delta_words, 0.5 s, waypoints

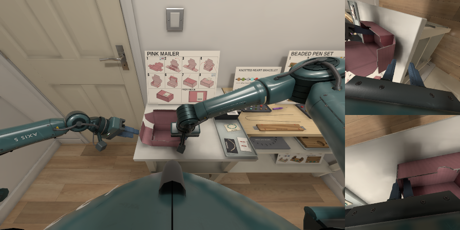R 52 459 299, 3 97 26, -100 3 1, 7. L -179 438 305, 64 72 26, -75 66 2, 34. Base. Head 0 46. Camera 476, 0 72 70, 100 0 0

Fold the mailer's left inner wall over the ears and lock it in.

R right 1 down 5 near 1 tipnear 1 tipright 1 close 1 L right 22 up 4 ccw 1 B500500500
